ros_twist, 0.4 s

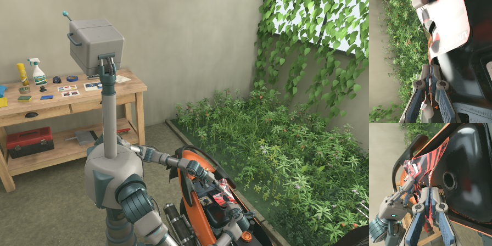R 574 -168 240, 39 80 -45, -19 -41 -89, 1. L 604 -52 239, 61 -52 -60, -54 28 -79, 1. Base. Camera -150 -883 1332, 43 74 -51, 87 -48 4

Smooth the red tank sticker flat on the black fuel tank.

right_twist: {linear: {x: 0.006, y: -0.002, z: -0.030}, angular: {x: 0.00, y: 0.00, z: 0.02}}
right_gripper: {position: 0.000}
left_twist: {linear: {x: 0.006, y: 0.001, z: -0.031}, angular: {x: 0.02, y: 0.01, z: 0.00}}
left_gripper: {position: 0.000}
cmd_vel: {linear: {x: 0.000, y: 0.000}, angular: {z: 0.000}}
